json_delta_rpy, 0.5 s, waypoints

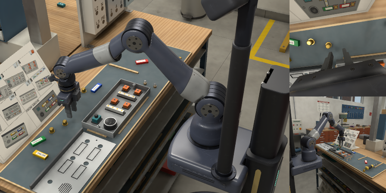R 598 149 63, 0 -1 -100, 16 -99 1, 33. Base. Camera -330 1218 1293, 37 -67 -64, -88 -47 -2

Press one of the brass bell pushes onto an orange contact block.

{"arm": {"position": {"x": 18.9, "y": 31.9, "z": -8.6}, "rotation": {"roll": 0.0, "pitch": 0.0, "yaw": 1.0}}, "base": {"forward": 0.0, "left": 0.1, "turn_left": 0.0}}
